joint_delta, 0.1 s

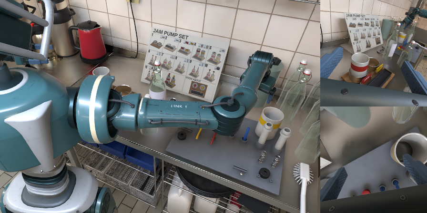R joints 116 93 -113 67 -95 70 13, 381 -732 194, 31 -21 -93, -62 -79 -3, 106. L joints 67 66 -76 98 -12 45 -94, 498 168 274, 24 -97 -10, -97 -24 -1, 110. Torso joints 508. Base. Camera -400 -401 819, 73 6 -68, 7 -100 0

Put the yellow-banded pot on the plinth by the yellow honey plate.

R479498501427503469487500
